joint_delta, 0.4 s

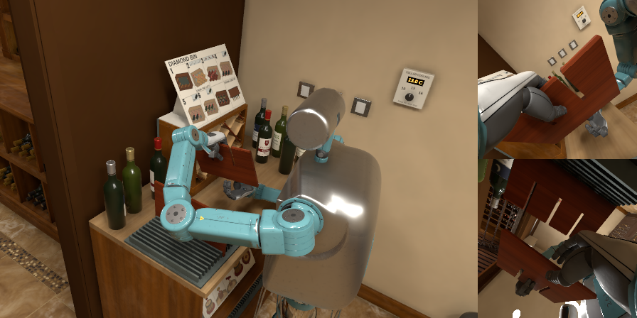R joints -4 14 2 96 -45 78 -86, 381 -164 235, 26 34 90, 7 93 -37, 27, tips 15 26 124, 21 68 125, 4 68 125. L joints 81 12 -60 89 106 -64 -25, 402 -115 361, -17 -37 -91, 10 92 -39, 3, tips 15 -38 124, 20 -57 126, 5 -57 125. Torso joints 359. Base. Camera -20 944 1053, 27 -81 -52, -92 -37 10

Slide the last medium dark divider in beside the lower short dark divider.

R508501483600481413570501t500500500i500500500m500500500 L500500500500501500500497t502481493i500513494m500508496 B500500500
